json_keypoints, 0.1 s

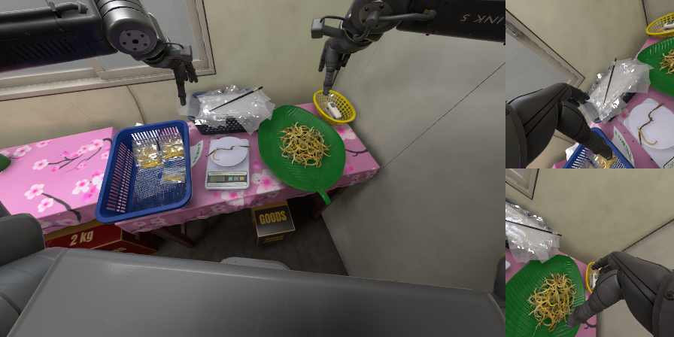R 554 -128 329, 0 0 -100, 100 0 0, 61, tips 13 -11 103, 13 89 104, 5 37 64, -9 33 58, -18 32 52. L 528 212 296, 0 0 -100, -100 0 0, 81, tips 13 10 103, 18 -89 104, 3 -90 105, -11 -90 102, -24 -88 86. Camera 123 7 573, 54 5 -84, 9 -100 0
{"right": {"points": [554.3, -128.0, 448.7, 513.8, -127.9, 328.8, 594.5, -128.1, 328.6], "thumb": [12.7, -10.6, 103.2], "index": [13.0, 88.8, 103.9], "middle": [4.9, 36.7, 63.7], "ring": [-8.7, 33.0, 58.3], "little": [-18.1, 32.4, 51.7]}, "left": {"points": [528.1, 212.6, 416.3, 477.5, 212.4, 296.4, 578.1, 212.5, 296.2], "thumb": [12.6, 10.4, 103.3], "index": [17.7, -89.0, 104.3], "middle": [3.4, -89.5, 105.2], "ring": [-10.5, -90.1, 102.1], "little": [-23.7, -87.9, 85.7]}}

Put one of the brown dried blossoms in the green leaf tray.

{"right": {"points": [553.9, -122.8, 445.1, 519.4, -122.7, 325.1, 588.4, -122.8, 325.1], "thumb": [12.7, -1.6, 103.2], "index": [13.0, 78.8, 101.9], "middle": [4.7, 36.3, 63.1], "ring": [-8.7, 33.9, 55.1], "little": [-17.4, 33.2, 50.5]}, "left": {"points": [527.9, 212.5, 416.3, 477.5, 212.4, 296.4, 578.1, 212.4, 296.3]}}
